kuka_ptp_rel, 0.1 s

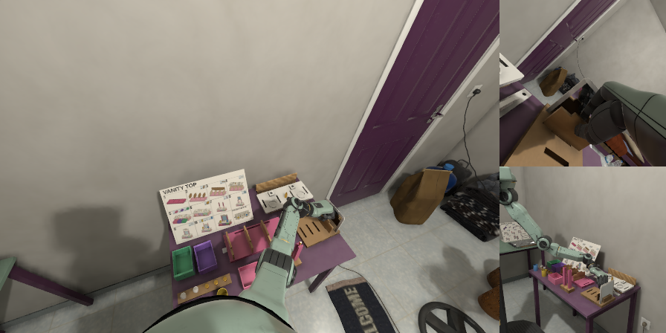R joints 46 32 45 -64 -56 73, 437 -606 81, -24 -37 -90, -3 -92 39, 0, tips 20 45 148, 22 68 150, 8 52 81, -13 49 72. Torso joints 730. Base. Head -23 43. Camera 106 -33 955, 67 -29 -69, -40 -92 0

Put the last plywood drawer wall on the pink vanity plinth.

PTP_REL {A1 -0.08, A2 -0.57, A3 1.98, A4 0.81, A5 -0.70, A6 -1.47}
SET_middle({middle_x 0.0, middle_y 0.0, middle_z -1.3})
SET_ring({ring_x 0.0, ring_y 0.2, ring_z -1.0})
